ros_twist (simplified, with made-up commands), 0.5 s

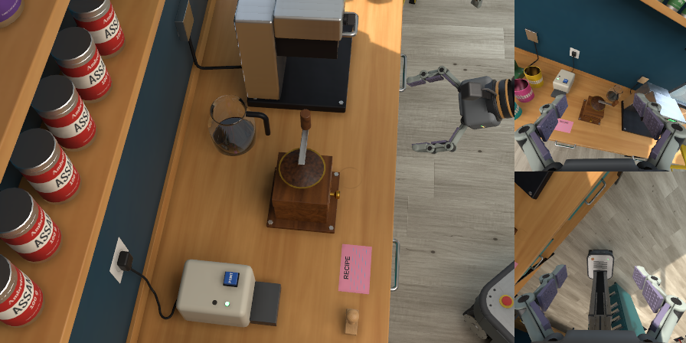R 617 16 1282, 0 0 -100, 0 -100 0, 106. L 401 520 1488, 66 60 -45, 75 -55 36, 106. Camera 9 1047 2433, 44 -23 -87, -60 -80 -9

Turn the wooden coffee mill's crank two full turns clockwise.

right_twist: {linear: {x: 0.000, y: 0.000, z: 0.000}, angular: {x: 0.00, y: 0.00, z: 0.00}}
right_gripper: {position: 0.106}
left_twist: {linear: {x: 0.114, y: 0.087, z: -0.043}, angular: {x: -0.04, y: -0.02, z: -0.10}}
left_gripper: {position: 0.106}
